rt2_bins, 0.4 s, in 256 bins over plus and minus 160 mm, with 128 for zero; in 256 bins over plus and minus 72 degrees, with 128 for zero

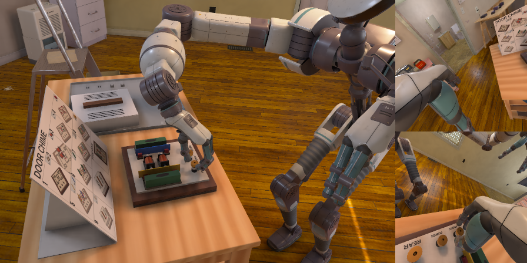R 667 -131 74, 1 0 -100, -35 94 -1, 26, tips 21 35 153, 33 81 154, 8 81 154. L 617 291 295, 0 0 -100, -100 -9 0, 119, tips 22 14 152, 30 -130 154, 6 -130 154. Base. Camera 1180 470 732, -54 -62 -57, -78 63 5

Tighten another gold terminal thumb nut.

0 129 128 123 129 128 184 199 128 128 128 128 128 128 128 128 128 128 128 128 128 128 128 0 128 128 128 128 128 128 128 128 128 128 128 128
